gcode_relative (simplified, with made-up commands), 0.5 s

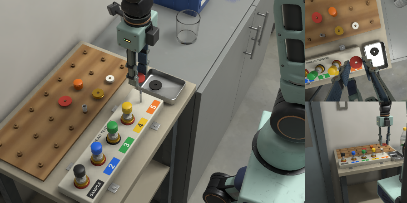R 433 -71 123, 1 -1 -100, -13 -99 1, 37. Camera 115 690 961, 22 -62 -76, -94 -35 1

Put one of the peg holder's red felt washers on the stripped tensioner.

G91 G1 X-9.8 Y12.0 Z-16.5 A0.0 B0.0 C0.0 S30.9
